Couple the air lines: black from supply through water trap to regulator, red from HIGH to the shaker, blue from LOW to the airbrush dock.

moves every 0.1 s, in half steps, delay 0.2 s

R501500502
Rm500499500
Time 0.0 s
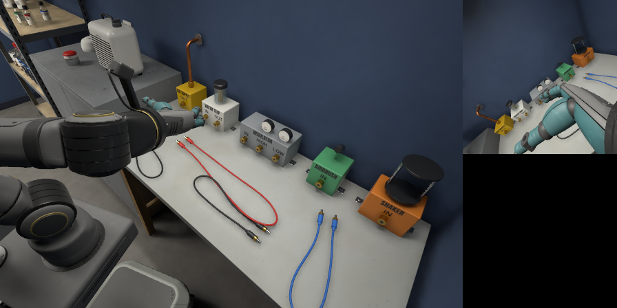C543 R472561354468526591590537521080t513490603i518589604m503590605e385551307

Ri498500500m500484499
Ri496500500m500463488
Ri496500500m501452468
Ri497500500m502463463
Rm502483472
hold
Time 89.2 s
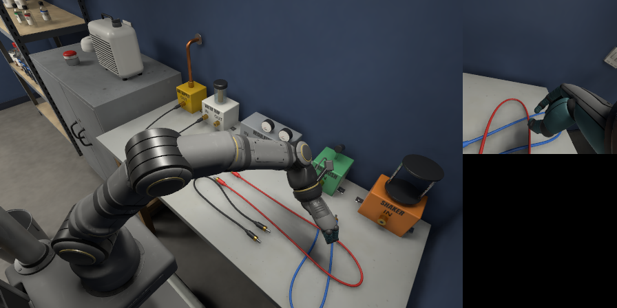C543 R560631327535593496517490402003t513527603i514549603m505536562e472563318

R429502549501544479500
R427502550499544480500
R427500550502546481500
R427502550502546481500
R427504550502546481500
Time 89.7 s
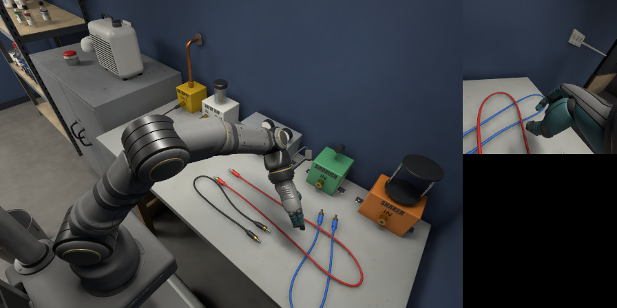C543 R546631336546588485485491402014t513520605i513558605m505537563e470562325

R425518551502544481500
R422542555500542482500
R421570553501536484500
R423592552500530487500
R437586540502522490500
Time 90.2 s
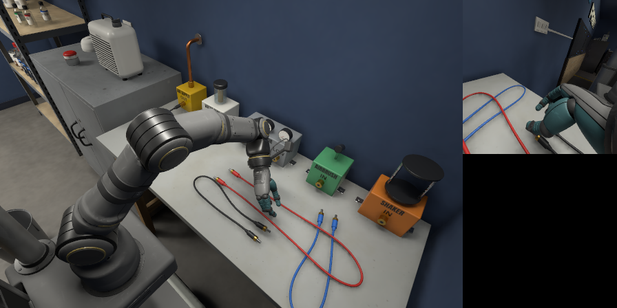C543 R530634346550581471454496411014t513520605i513558605m505537563e470564332

R462558526
hold
R496508502500502500500
hold
hold
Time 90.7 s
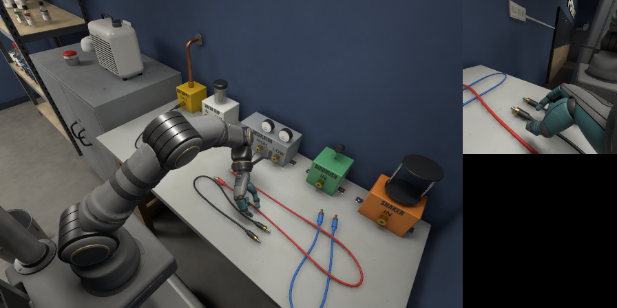C543 R519648354551578463442500419014t513520605i513558605m505537563e474570339

R509510482498504496500
R517520467495508494500
R521530461494510492500e521518492
R519530466495508494500
R513528478
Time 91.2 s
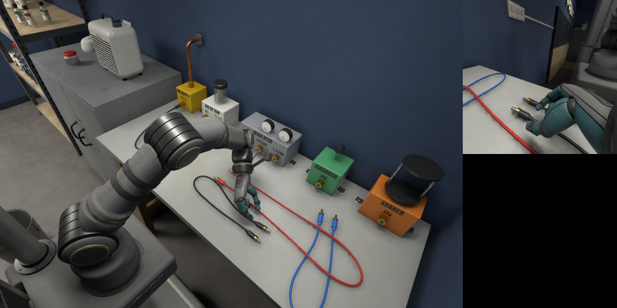C543 R520649352551577462440500420014t513520605i513558605m505537563e474571339

R509524487
R507522492
R506520495
R504514496
R504508498
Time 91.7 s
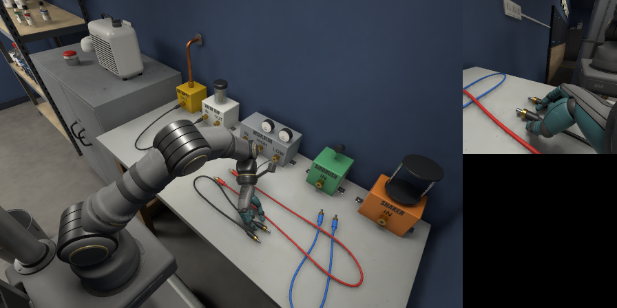C543 R523655347552574458437500422014t513520605i513558605m505537563e478574338

hold
hold
R504500504499506498500t498500500
R504496509499510498500
R504496509i499500500
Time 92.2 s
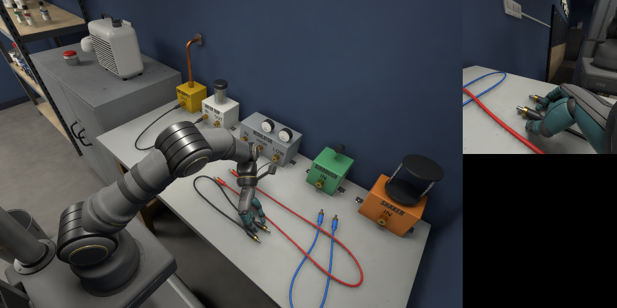C543 R523656346552574458437500422014t514521605i513558605m505537563e478575338

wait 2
R501498502
Rt501500500
hold
Rt500506500i500494500
hold
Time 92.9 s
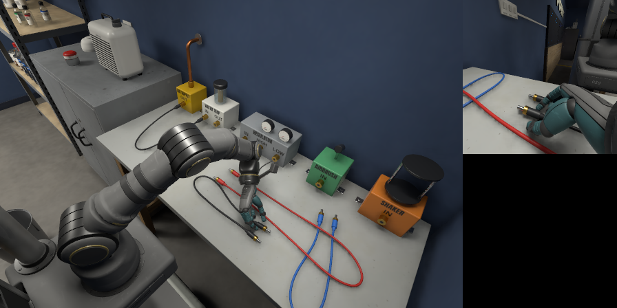C543 R524655348551574455434500425014t512521605i512558605m505537563e479576339

Rt500505500i501494500
Rt500505500i501494500
Rt500505500i501494500
Rt500501499i500498499
Rt501508497i501491496m500500498
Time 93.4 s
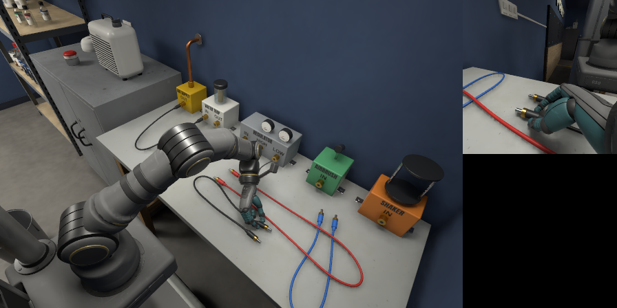C543 R524655348551574455434500425005t512527605i513552606m505536563e479576339

Rt502516494i503483493m500500497
Rt503522491i504479491
Rm500500497
R500494500m500500497
R500486500
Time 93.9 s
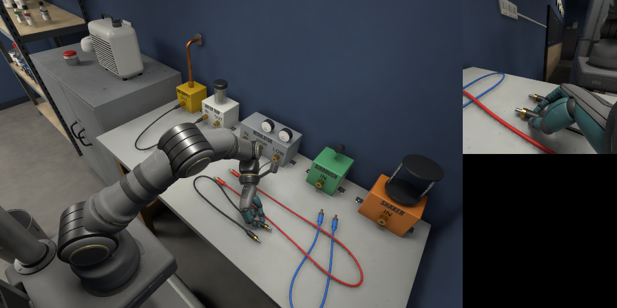C543 R524655348551574455434500425002t513528604i513549605m505537560e479576339

R500470500m500500497
R500452500
R500436500
R500428500m500500498
R501424497
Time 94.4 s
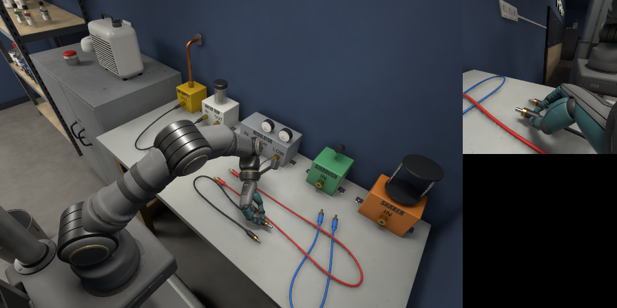C543 R524650348551574455434500425002t513528604i513549605m505537556e478574339

R499424498
R500424500t502520492m500500498
R500424500
R502422499
R502422499
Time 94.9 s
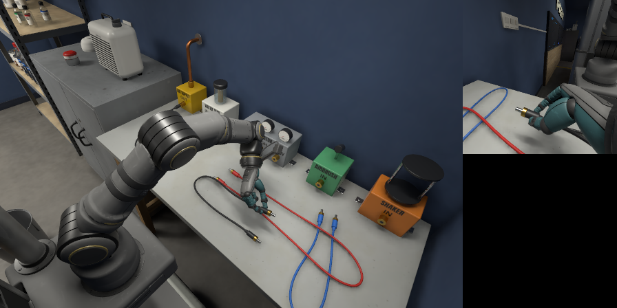C543 R524635348551574456434500425002t513528604i513549605m505537554e473568336

R500436500
R500460500
hold
hold
hold
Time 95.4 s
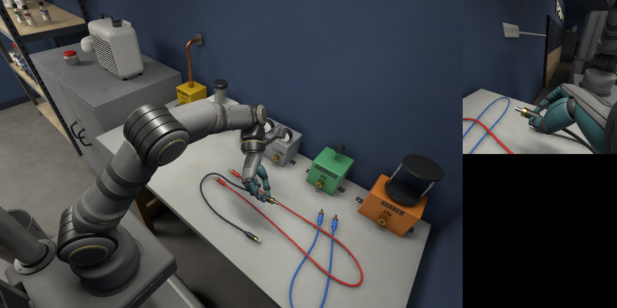C543 R524623348551574456434500425002t512528604i513549605m505537553e468563334

hold
R491500531500486500500
R483500564501470502500
R474502591501458502500
R471502599501452502500
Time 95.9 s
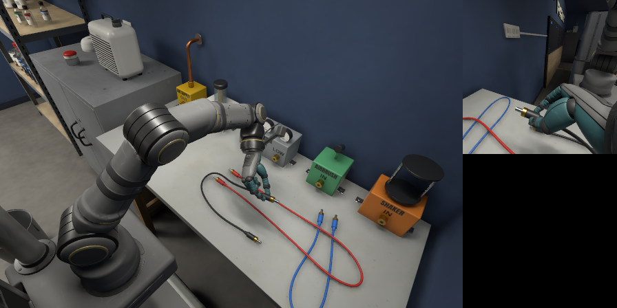C543 R523622350552574457436500423002t512528604i513549605m505537553e468563334

R472504601502452504500
R472502601502450504500
R474502600502452504500
R472502601502450504500
R470502600502452504500
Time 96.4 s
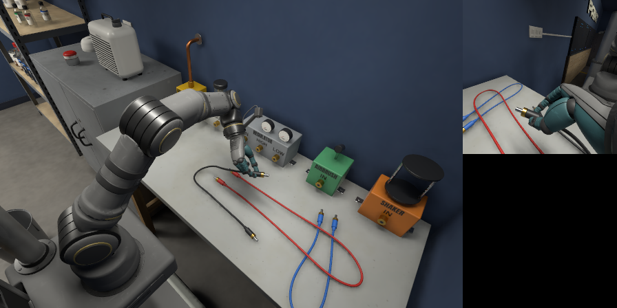C543 R518623370562575476465500406002t512528604i513549605m505537553e465563340

R463502599501450502500
R452500596501452502500
R442500594500450500500
R434500591502452499500e481502521
R431500590502452499500
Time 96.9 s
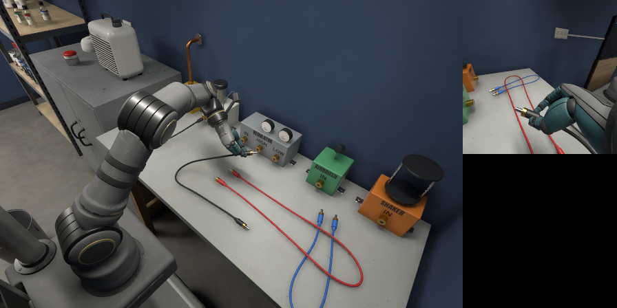C543 R510623391565576499498500400002t512528604i513549605m505537553e461564346

R429500590502452499500
R429500590502450499500
R427500590502450499500
R429500591502450499500
R429510591501452497500
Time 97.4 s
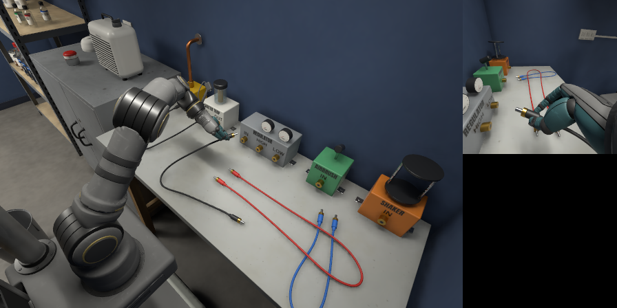C543 R496624411562576521532500405002t512528604i513549605m505537553e457565350

R430524589501452497500
R435552584501456497500
R440574577502458499500
R446594572502462499500
R453600566502464499500
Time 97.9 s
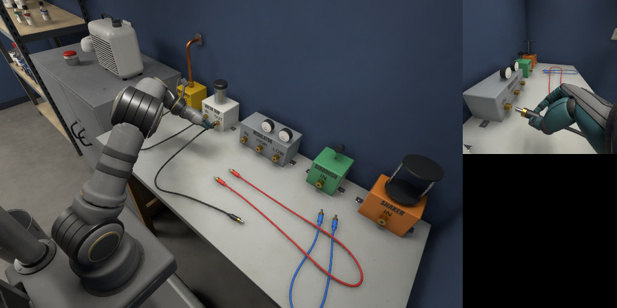C543 R481629429553574541561500421002t512528604i513549605m505537553e453567357

R469590563500472500500
R488574555500480500500
R501546538500488500500
hold
hold
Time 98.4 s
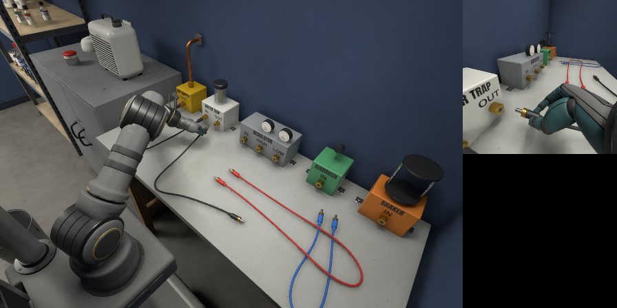C543 R474646443544574551576499435002t512528604i513549605m505537553e451578366

hold
R502500499
hold
R506500504503502501500
R515498513504506500500
R521498521504508500500
R521498521
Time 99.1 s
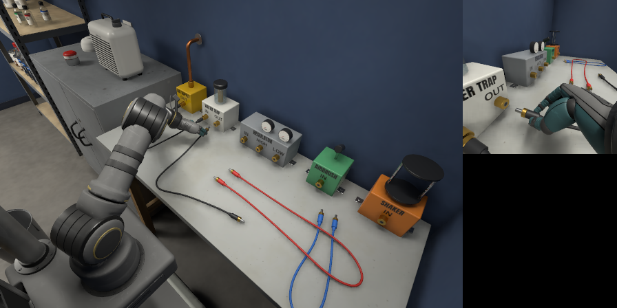C543 R474648444543574552577500436002t512528604i513549605m505537553e451580368

R517500516
hold
hold
hold
hold
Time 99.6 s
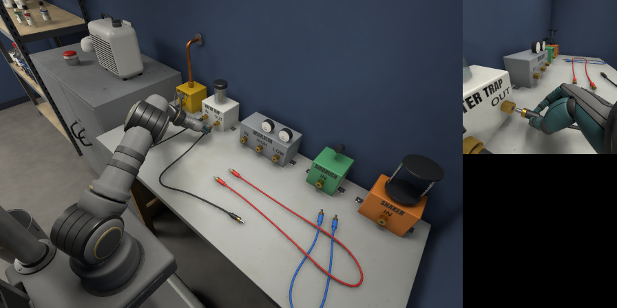C543 R478648448545573551575501434002t512528604i513549605m505537553e451584370

R504498503504498498500t504520492m500501499
R507498505504496496500
R508498507
R508500507
R506502504
R507504501
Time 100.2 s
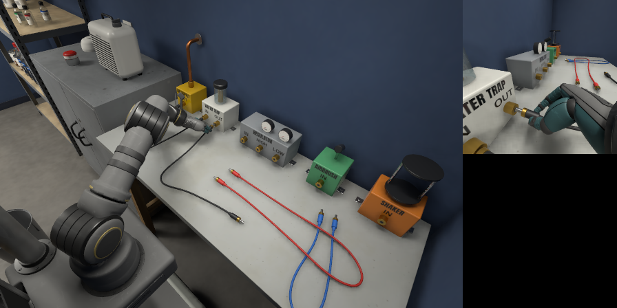C543 R479648449546571553576500435002t513528604i513549605m506538552e451584370

R506504499
R506504499
R506504499
R506504499
R504498500497502504500
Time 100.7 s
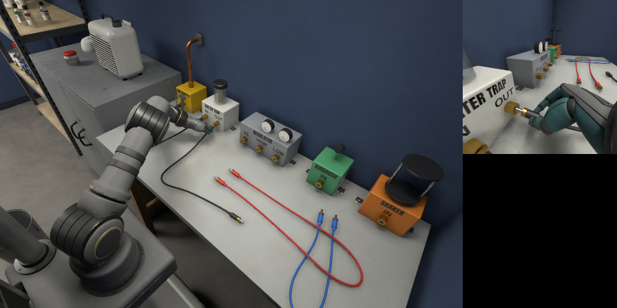C543 R479649449545571554576500435002t512528604i513549605m506538552e451585370

R502494504494506505500
R500488504491508509500
R499488507489508510500
R499488507489506510500
R499488507490506507500
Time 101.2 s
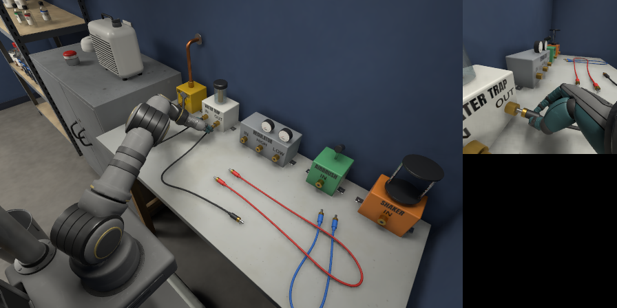C543 R480649450545574550574500433002t512528604i513549605m506538552e450586371

R501492506494504505500
R500496504
hold
hold
R501498502500500500500
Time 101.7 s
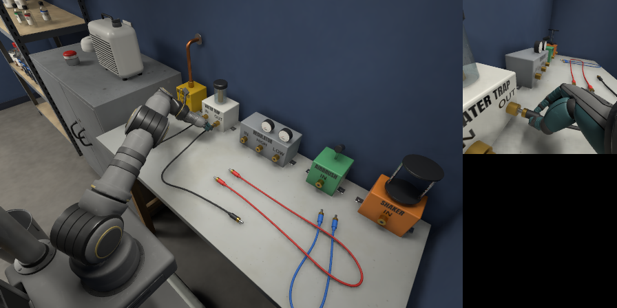C543 R479647451543579544572500430002t513528604i513549605m506538552e449589373

hold
hold
hold
R504500504t504525489i505476488
R507502505t504526488i505475487
R509502509
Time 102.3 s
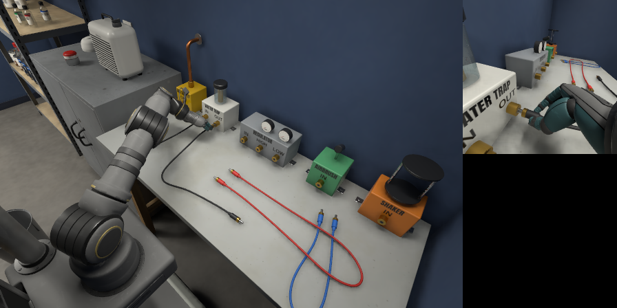C543 R479647451543579544572500430002t513528604i513549605m506538552e449589373

R512502510
hold
hold
hold
hold
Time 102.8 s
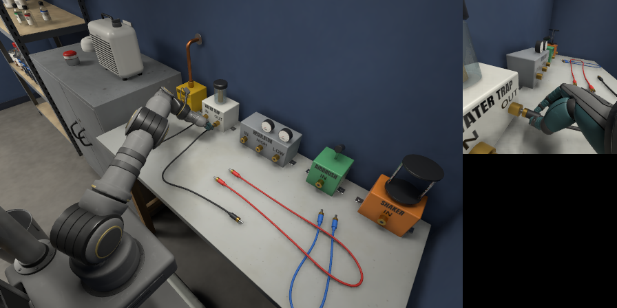C543 R480648452543579544572500430002t512529604i513550605m506538552e449590373

R504500503t503513496i503486495
R503500501t501500500i500499500
R495500494505494497500t500499500i500501500
R488500486507490496500t500498500i499501500
R487500484506490495500t500498500i499501500
Rt500497500i500502500
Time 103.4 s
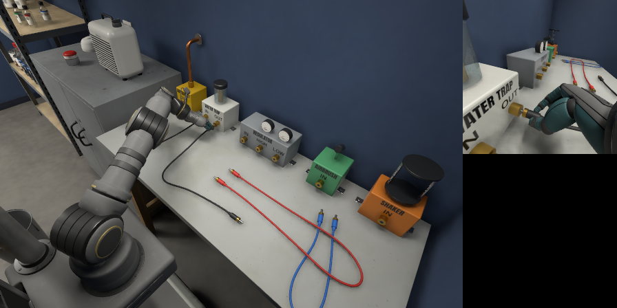C543 R480648452543579544572500431004t512528604i513551606m506538552e449590373

Rt501494500i500506499m500499504
R501500497i500506499
Ri500504500m500499507
Rm500499506
Rt500497500i505502500m499496506
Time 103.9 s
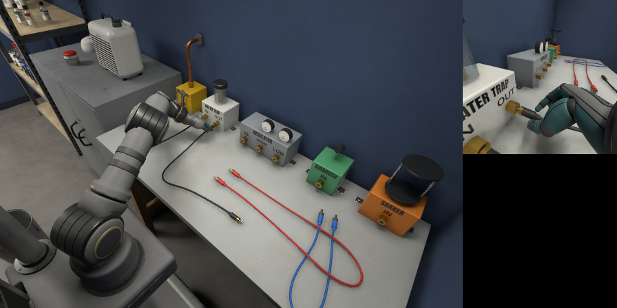C543 R478648450543576549575500434011t512523604i513557605m506537555e450586371

Rm499499510
Rm499506514
Rm499507515
Rm500510515
Rm500512513
